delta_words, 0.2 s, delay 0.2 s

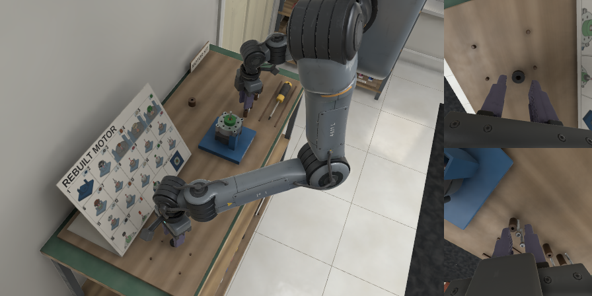R 146 1014 1035, 0 100 0, -44 0 90, 22. L -67 1029 522, 0 100 0, -64 0 77, 37. Base. Camera 1087, 5 78 63, 100 -6 0

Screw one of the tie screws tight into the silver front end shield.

R right 0 close 18 L right 0 B500500500
